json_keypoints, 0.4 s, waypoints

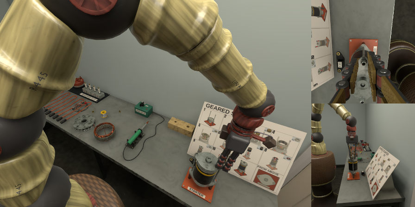R 444 -356 212, 0 0 -100, -99 -10 0, 19. Base. Camera 40 -297 710, 69 41 -60, 52 -85 2
{"arm": {"points": [444.1, -356.4, 331.8, 463.1, -354.0, 211.8, 424.8, -357.9, 211.8]}, "base": [0.0, 0.0, 0.000]}

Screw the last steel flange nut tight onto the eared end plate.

{"arm": {"points": [444.3, -356.8, 330.6, 454.3, -355.2, 210.5, 433.8, -357.1, 210.6]}, "base": [-0.1, 0.2, 0.000]}
